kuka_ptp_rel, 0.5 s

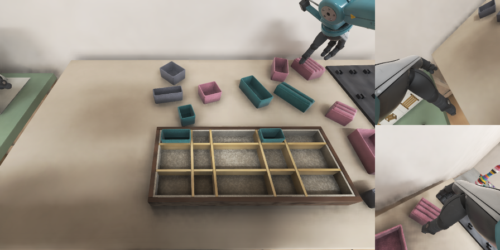R joints 118 33 -122 53 -106 69 -81, 729 -427 59, 16 4 -99, 35 -94 2, 79, tips 15 -1 125, 21 94 126, 4 93 125. L joints 15 71 29 125 73 -91 24, 456 427 126, 0 0 -100, -100 0 0, 96, tips 15 12 123, 21 -106 124, 4 -106 125. Torso joints 171. Base. Head 0 54. Camera 203 0 393, 59 0 -81, 0 -100 0

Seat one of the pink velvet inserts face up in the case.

R: PTP_REL {A1 -2.22, A2 -0.30, A3 -0.10, A4 -0.64, A5 -0.53, A6 -1.75, A7 1.16}
R: GRIP(41.4)
R: SET_thumb({thumb_x 0.2, thumb_y 9.0, thumb_z -0.4})
R: SET_index({index_x -0.1, index_y -8.6, index_z -0.4})
R: SET_middle({middle_x 1.0, middle_y -9.9, middle_z -0.2})
L: PTP_REL {A1 -0.05, A2 -0.09, A3 0.13, A4 0.04, A5 -0.01, A6 -0.08, A7 -0.05}
